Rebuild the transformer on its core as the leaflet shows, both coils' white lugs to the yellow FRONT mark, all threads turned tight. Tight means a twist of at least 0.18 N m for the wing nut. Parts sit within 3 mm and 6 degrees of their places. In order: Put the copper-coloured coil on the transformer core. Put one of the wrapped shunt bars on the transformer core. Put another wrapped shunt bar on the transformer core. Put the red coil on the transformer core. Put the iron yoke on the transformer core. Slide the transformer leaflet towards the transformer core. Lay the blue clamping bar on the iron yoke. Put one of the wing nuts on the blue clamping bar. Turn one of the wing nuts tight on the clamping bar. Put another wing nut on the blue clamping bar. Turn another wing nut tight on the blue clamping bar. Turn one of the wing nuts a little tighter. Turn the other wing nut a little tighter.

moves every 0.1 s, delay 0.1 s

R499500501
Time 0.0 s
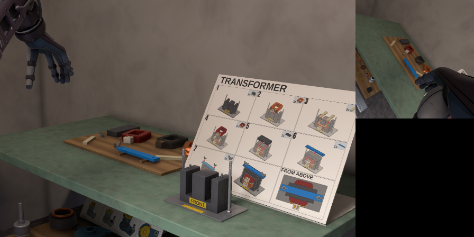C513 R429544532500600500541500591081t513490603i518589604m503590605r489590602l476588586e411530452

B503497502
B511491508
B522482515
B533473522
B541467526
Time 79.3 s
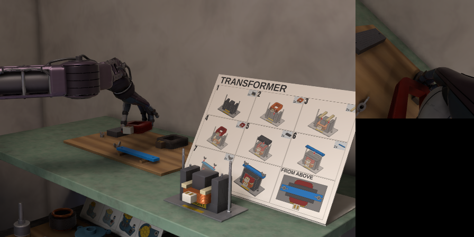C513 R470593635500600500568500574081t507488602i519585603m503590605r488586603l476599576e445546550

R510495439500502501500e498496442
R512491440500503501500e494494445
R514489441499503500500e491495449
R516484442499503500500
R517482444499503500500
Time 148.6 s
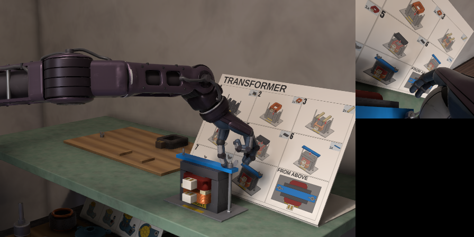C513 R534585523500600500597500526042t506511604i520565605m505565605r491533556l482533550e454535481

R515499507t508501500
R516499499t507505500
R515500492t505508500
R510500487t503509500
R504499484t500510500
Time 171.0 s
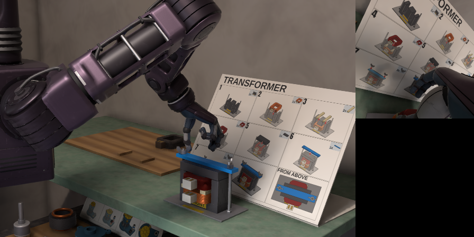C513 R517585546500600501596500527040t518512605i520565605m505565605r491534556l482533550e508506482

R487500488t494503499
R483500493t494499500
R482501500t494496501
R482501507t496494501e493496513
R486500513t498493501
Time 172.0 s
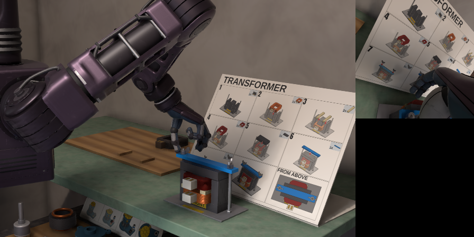C513 R509585548500600500596500527042t507510604i520565605m505565605r491534556l482533550e505505487

R516500502t507504501
R516500495t505507500
R513500489t503509500
R507500485t500509500e503497485
R500499483t498508499e501495487
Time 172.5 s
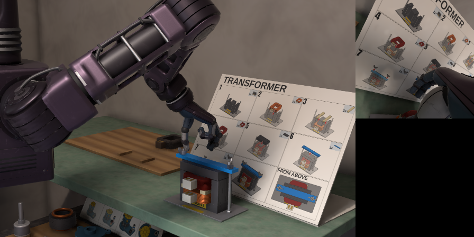C513 R516585548500600500596500527043t517510605i520565605m505565605r491534556l482533550e508507484

R494500484t496506499e500494489
R488500487t495503499
R484500492t494500500
R482500499t494497500
R482500506t495495501
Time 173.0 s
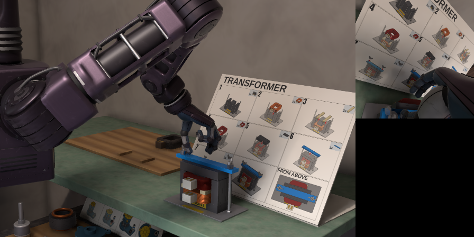C513 R514585541500600501596499527032t515521604i520565605m505565605r491534556l482533550e507505480

R485500512t497493501
R490500516t499492501
R497500518t502493501
R503500517t504494501
R510499514t507497500
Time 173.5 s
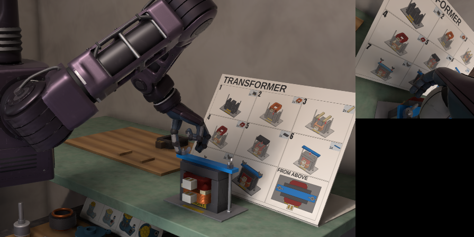C513 R509585546500600500596500527039t506514604i520565605m505565605r491534556l482533550e506505486

R514499510t508500500
R516500503t508503500
R516500496t506506500e503500491
R513500489t503508500
R508499485t500509500
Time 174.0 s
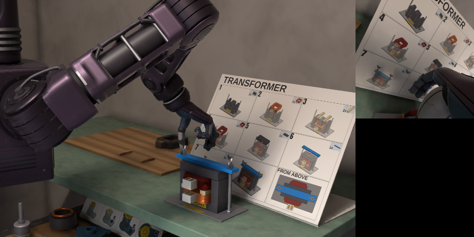C513 R515585549500600500596500527046t515507605i520565605m505565605r491534556l482533550e507507486

R501500483t498509500
R495500484t496507499
R489500487t494504499
R484500491t493501500
R482500498t493498500
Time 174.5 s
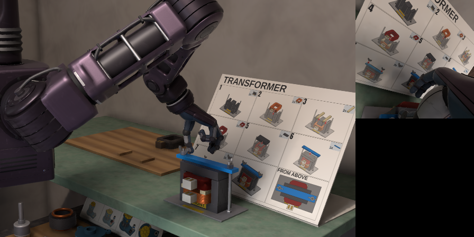C513 R515585542500600501596499527033t517520604i520565605m505565605r491534556l482533550e508505480

R482500504t495495501
R485500511t497493501
R489500515t499491501
R496500518t502492501e495500515
R502500517t504494501
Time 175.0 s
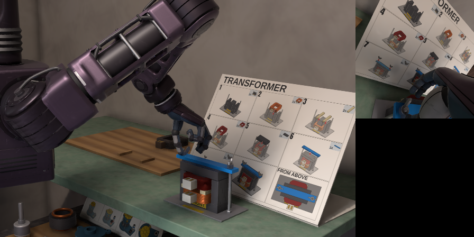C513 R509585544500600500596500527035t507517604i520565605m505565605r491534556l482533550e506505484

R509499515t506496500
R513499510t507499500
R515499503t507503500
R514500497t506506500
R510498497t504509500
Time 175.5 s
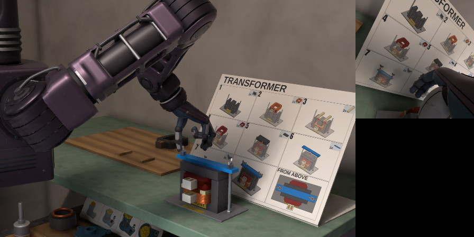C513 R513585549500600500596500528047t512506604i520565605m505565605r491534556l482533550e506506487

R505495500t502511500
R502488502t500513500
R498481501t498514499
R482479492t496513499e490482492
R466483484t496503499e487479492
